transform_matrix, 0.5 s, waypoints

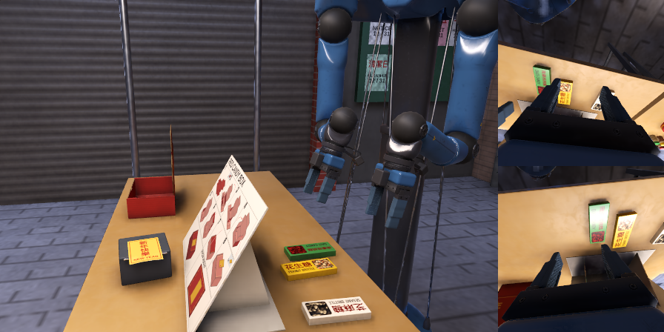R 394 -81 157, 29 -18 -94, 54 84 0, 74. L 433 127 157, 18 -13 -98, 58 82 0, 74. Base. Camera 1272 405 502, -74 -62 -26, -64 77 1
right matrix: -0.790 0.540 0.292 0.394 0.507 0.842 -0.185 -0.081 -0.346 0.002 -0.938 0.157; gripper: 0.074
left matrix: -0.796 0.578 0.177 0.433 0.565 0.816 -0.126 0.127 -0.217 0.000 -0.976 0.157; gripper: 0.074
base: 0.000 0.000 0.000

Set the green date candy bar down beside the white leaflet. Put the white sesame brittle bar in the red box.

right matrix: -0.761 0.586 0.279 0.447 0.549 0.811 -0.204 -0.054 -0.346 -0.001 -0.938 0.092
left matrix: -0.724 0.646 0.243 0.614 0.611 0.764 -0.208 0.127 -0.319 -0.002 -0.948 0.091
